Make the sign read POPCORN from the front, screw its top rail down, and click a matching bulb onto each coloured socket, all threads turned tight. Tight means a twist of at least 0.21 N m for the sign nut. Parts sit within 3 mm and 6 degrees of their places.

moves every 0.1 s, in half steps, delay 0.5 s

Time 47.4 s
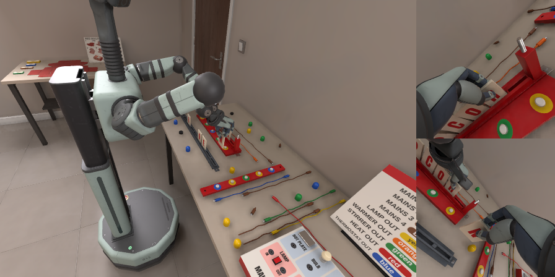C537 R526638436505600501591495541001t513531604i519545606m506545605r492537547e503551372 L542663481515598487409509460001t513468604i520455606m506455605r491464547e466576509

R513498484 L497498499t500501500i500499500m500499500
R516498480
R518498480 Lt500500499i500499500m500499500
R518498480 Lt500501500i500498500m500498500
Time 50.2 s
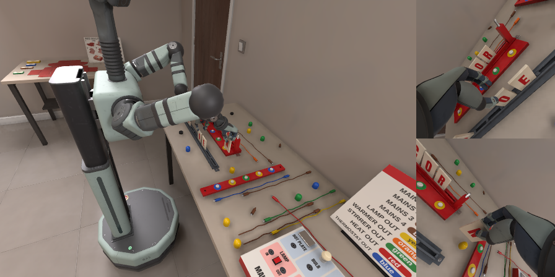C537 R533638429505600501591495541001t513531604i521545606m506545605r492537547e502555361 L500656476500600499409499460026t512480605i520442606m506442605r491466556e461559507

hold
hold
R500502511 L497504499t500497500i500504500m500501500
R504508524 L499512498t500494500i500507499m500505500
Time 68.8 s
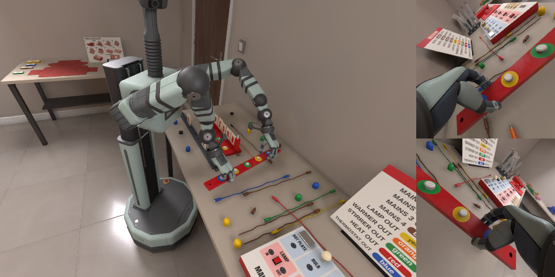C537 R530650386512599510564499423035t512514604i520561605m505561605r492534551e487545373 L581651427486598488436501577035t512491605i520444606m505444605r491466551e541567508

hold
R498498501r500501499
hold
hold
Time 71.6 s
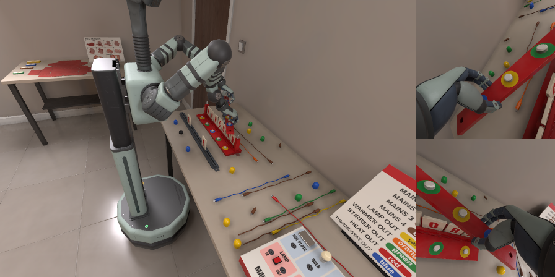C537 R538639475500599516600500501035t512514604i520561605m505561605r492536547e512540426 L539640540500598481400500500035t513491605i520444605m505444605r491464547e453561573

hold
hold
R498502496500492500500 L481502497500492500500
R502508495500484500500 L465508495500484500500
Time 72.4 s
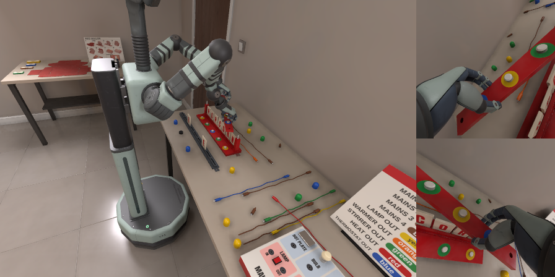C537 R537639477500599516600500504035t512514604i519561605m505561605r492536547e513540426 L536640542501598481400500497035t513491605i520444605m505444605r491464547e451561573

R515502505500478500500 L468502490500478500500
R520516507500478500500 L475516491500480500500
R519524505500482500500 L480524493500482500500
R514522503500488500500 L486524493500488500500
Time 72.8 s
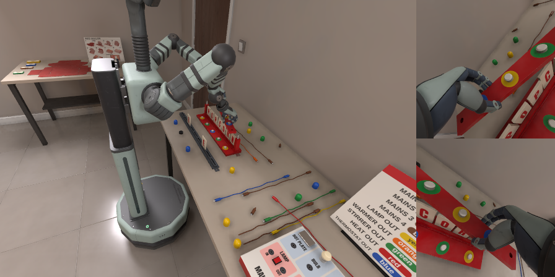C537 R538641477497599515598500521035t512514604i519561605m505561605r492536547e516543417 L526642540504598481402500480035t513491605i520444605m505444605r491464547e446559575

R505512502 L490514496500494500500
hold
R497498499500500500500
R497498499
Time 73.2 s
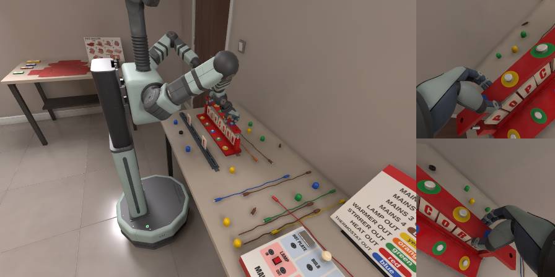C537 R542643478494599514593500537035t512514604i519561605m505561605r492536547e519549411 L520644538507598482407500464035t513491605i520444605m505444605r491464547e448558574

hold
L497496499501500502500
R499496498503500501500 L499490498503500503500
R499498498505500502500 L499484498505500502500
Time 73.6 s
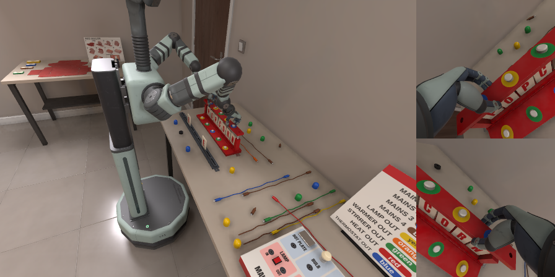C537 R543646478493599514591500541035t512514604i519561605m505561605r492536547e520550411 L518647538507598482408500460035t513491605i520444605m505444605r491464547e449558573

R499502498 L499490498504500500500
R497506499 L499500498
R498508501 L498510501
R498510501 L498512501
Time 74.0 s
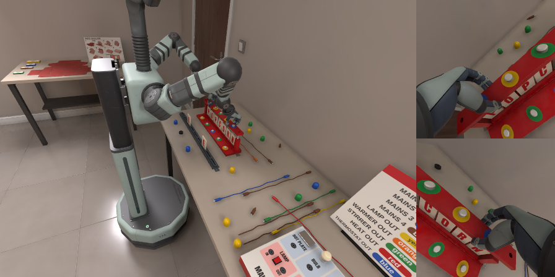C537 R543646478493599515591500541035t513514604i519561605m505561605r492536547e520551410 L518646538506598483408499460035t513491605i520444605m505444605r491464547e450557572

R497510499 L497510499
R499510498 L497508499
L497504499
hold
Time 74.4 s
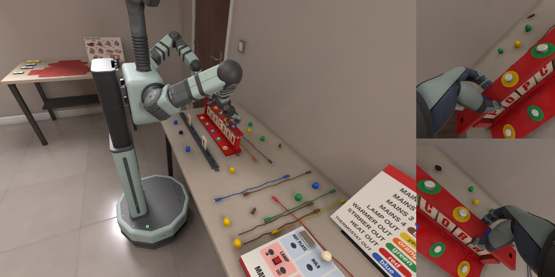C537 R543647478492598516591500541035t513514604i519561605m505561605r492536547e521552409 L518646538506599485408499460035t513491605i520444605m505444605r491464547e451557571

Rt502523495
hold
R497498499 L497498499
R497506499 L497506499e502514506
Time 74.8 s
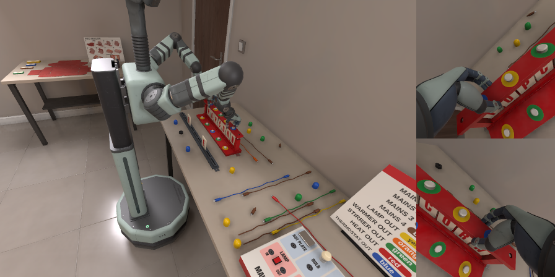C537 R543650478492598516591500541035t513514604i519561605m505561605r492536547e522554410 L519649538506599485408499460035t513491605i520444605m505444605r491464547e451558572

R497514499 L497512499
R497514499 L500514500
R497512499 L500512500
R497510499 L497510499
R497508499 L497508499
hold
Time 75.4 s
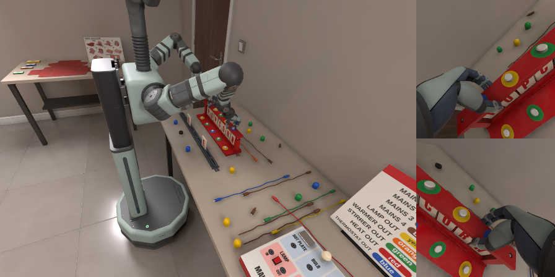C537 R543651478492598516591500541035t512514604i519561605m505561605r492536547e522555410 L518650538506599485409500460035t513491605i520444605m505444605r491464547e452560572

L497506499
hold
R497506499
R497502499 L497502499
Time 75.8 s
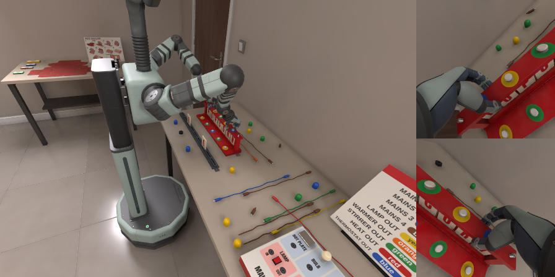C537 R543653478493598517591500541035t512514604i519561605m505561605r492536547e523556411 L519652538506599485408500460035t513491605i520444605m505444605r491464547e453561572

R497482499 L497480499
R497460497 L497460499
R497454497e487480484 L497456497
R495466498e493490488 L495466498
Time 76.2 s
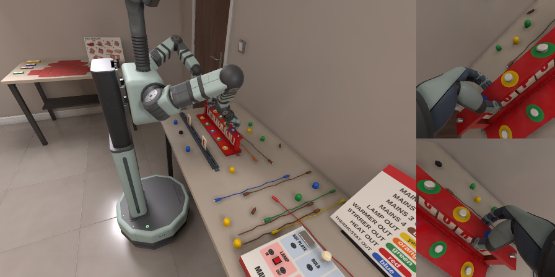C537 R544653478493598517591500541035t512514604i519561605m505561604r492536547e523556411 L519652538507599485409500460035t513491605i520444605m505444605r491464547e453562572

Re498496496 L496482500
R500494500
Rt501523495
hold
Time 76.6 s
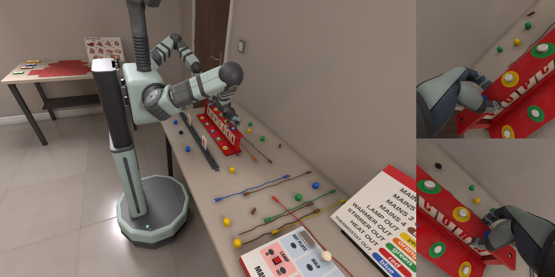C537 R544647478492598516591500541035t512513604i519561605m505561605r492536547e521552409 L519646538506599485408500460035t513491605i520444605m505444605r491464547e451557572

R497498499 L497498499
L497498499
R497502499 L500502500
R500504500 L500504500
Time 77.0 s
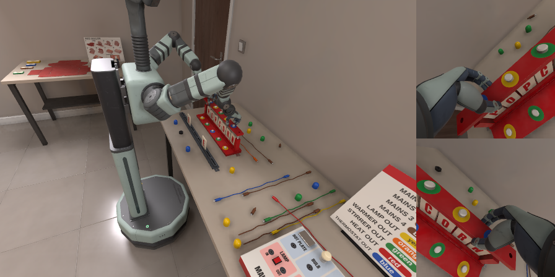C537 R543646478492598516591500541035t512513604i519561605m505561605r492536547e520552408 L519645538506599485408499460035t513491605i520444605m505444605r491464547e450556572

R500506500 L498506501
R497508499 L497510499
R497512499 L497512499
R497512499 L497510499
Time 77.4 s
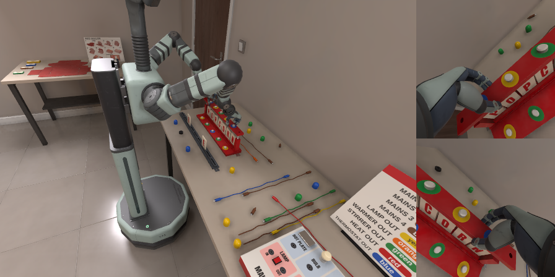C537 R543646478492598516591500541035t512513604i519561605m505561605r492536547e521552408 L519645538506599485408500460035t513491605i520444605m505444605r491464547e450556572

R497508499 L497508499
R497504499 L497504499
hold
hold
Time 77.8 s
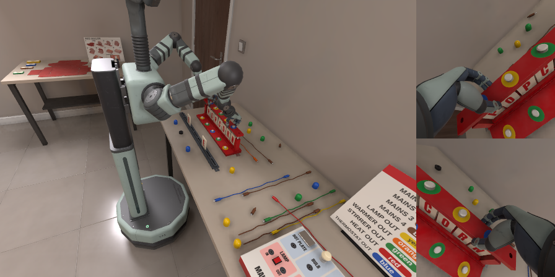C537 R543648478492598516591500541035t512513604i519561605m505561605r492536547e521553409 L519647538506599485408499460035t513491605i520444605m505444605r491464547e451558572

hold
R499506498 L497506499
R499512498 L498512501
R499514498 L500514500
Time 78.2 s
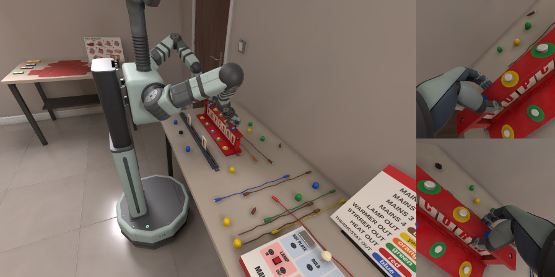C537 R543650478492598516591500541035t512513604i519561605m505561605r492536547e522554410 L519649538506599485408499460035t513491605i520444605m505444605r491464547e451559572

R498512501 L500512500
R497510499 L497510499
R497508499 L497508499
R497504499 L497504499
hold
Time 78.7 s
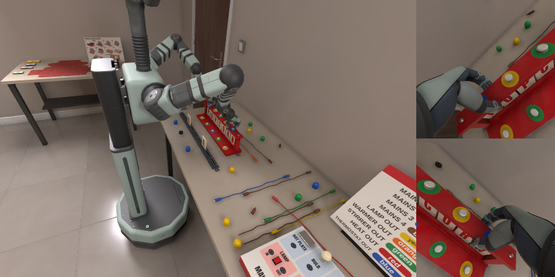C537 R544652478492598516591500541035t512513604i519561605m505561605r492536547e523556410 L519651538506599485408499460035t513491605i520444605m505444605r491464547e452560572

hold
Rt500512498i500495499m500495499 Lt500488499i499506499m500505498
Rt499500500i500499500m500499500 L497498499t500499500i500500501m500501500
R499498498t500499500i500501500m500501500 Lt500501500i500499500m500499500
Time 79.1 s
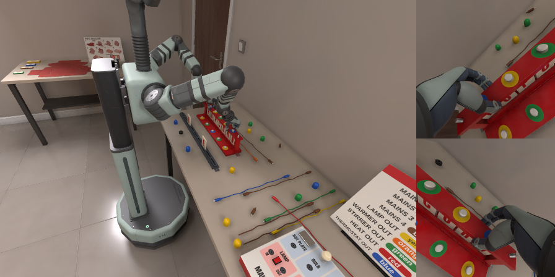C537 R544654478492598516591500541035t512514604i519561605m505561605r492536547e524557411 L519653538506599485408500460035t513491605i520444605m505444605r491464547e453561572

hold
Rt501500500i500501500m500501500 Lt500501500i500499499m500499500
R498494501t500499500i500502500m500501500 L498496501i500499500m500499500
R498474501t500496500i500506500m500506500 L498488501t500504500i500495500m500494500
R494454500t500493500i500509500m500509500r500499504 L497478499t500506500i500488500m500488500r500501504
R479454502499492498500t500495500 L497466499t500505500i500487500m500487500
R464468507499482498500t501498500r500499504 L497462499t500501500r500501505
R446482512498472496500t501501500i501502500r500499504 L503464503t500498500i499496500r500501505
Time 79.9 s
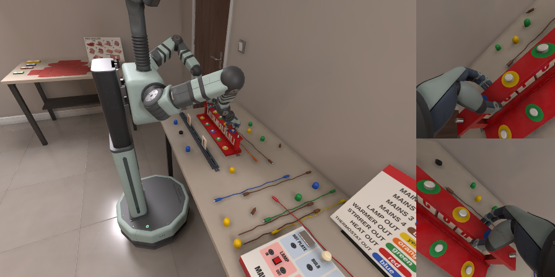C537 R544654478492598516591500541039t512511605i519562605m505562605r492536547e524557411 L519653538506599485408500460039t513494605i521442605m506442605r491464547e453561572

R434492514498466496500r500499504 L510470509503502501500t500497500
R431498516498462496500t500501500r500499504 L518480518t500496500e498500501
R434502514498460494500 L525488524503500501500t500496500r500500501e503508503
R437506515498462494500 L532500530503498501500r500500501
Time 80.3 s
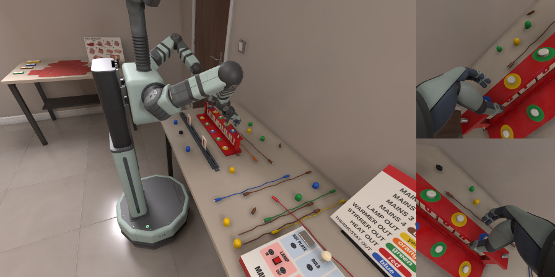C537 R541646479492598516589500545053t512505605i519571605m505571605r492535550e520551408 L519648538506599485408500460056t513499605i521431606m506431605r491465551e451557572

R439508515500462496500 L538508534505500502500
R441508514498462496500 L539516536505500502500
R442508511498462496500 L538522534505500502500
R443510513498460496500e511520506 L536528535505500502500
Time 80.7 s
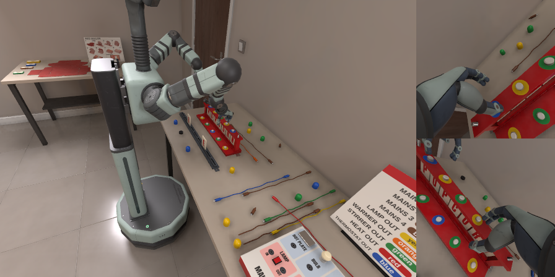C537 R527645482491599513575498566052t513507605i520572605m505571605r492534555e520550408 L522643541505599486408500460055t513496605i520429606m506428605r491466555e450556572

R444512512498462496500e513522510 L535530533505500502500
R446512512498462496500e511518517 L533534532505498502500
R446512512498462496500e511516521 L532536530507498501500
R444512512498462496500e510516528 L529538529
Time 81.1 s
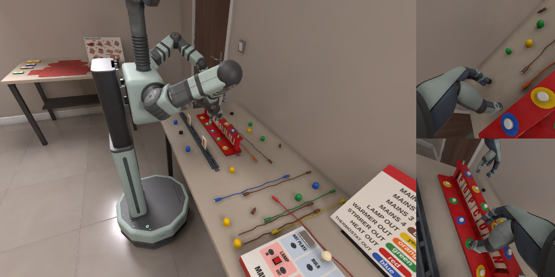C537 R515646485492599509553497585052t513507605i520572605m505571605r492534555e521552409 L530645549504599490408499460053t513494605i520429606m506428605r491466556e454559570

R444514512498462494500e511516532 L529540527504500500500
R443516513498462496500e510518535 L526540526504500500500
R444518512498462496500 L524536520504500500500
R444520512500462496500 L518530516503500501500
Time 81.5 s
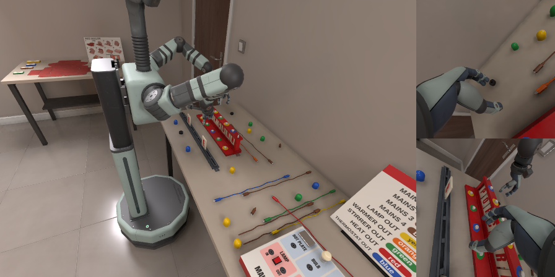C537 R503649488493600505526497597052t513507605i520572605m505571605r492534555e524556413 L538652556502600494408499460053t513494605i520429606m506428605r491466556e460565568

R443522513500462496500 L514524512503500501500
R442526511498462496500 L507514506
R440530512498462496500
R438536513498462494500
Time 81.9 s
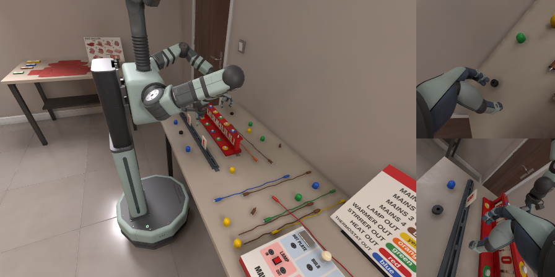C537 R492652490495600502497498600052t513507605i520572605m505571605r492534555e525559421 L545661562501600497408500460053t513494605i520429606m506428605r491466556e466572566

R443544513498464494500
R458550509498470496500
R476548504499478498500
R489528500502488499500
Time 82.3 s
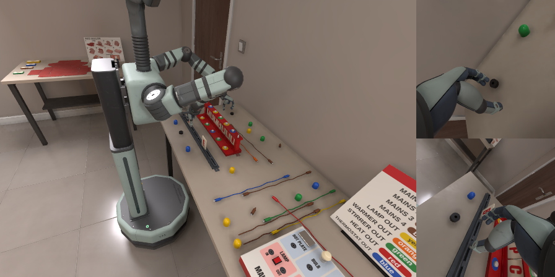C537 R480658493497600500469499595052t513507605i520572605m505571605r492534555e526564433 L547666564500600499408500460053t513494605i520429606m506428605r491466556e468575565

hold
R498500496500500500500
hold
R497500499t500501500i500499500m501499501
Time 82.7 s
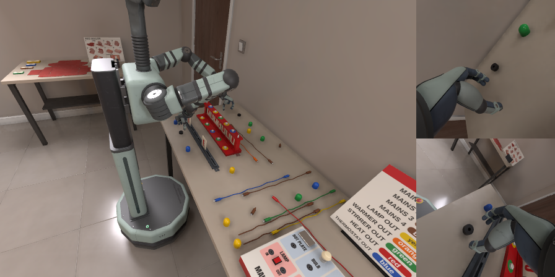C537 R470668496501600499447502584052t513507605i520572605m505571605r492534555e525573445 L547666565500600499408500460053t513494605i520429606m506428605r491466556e468575565

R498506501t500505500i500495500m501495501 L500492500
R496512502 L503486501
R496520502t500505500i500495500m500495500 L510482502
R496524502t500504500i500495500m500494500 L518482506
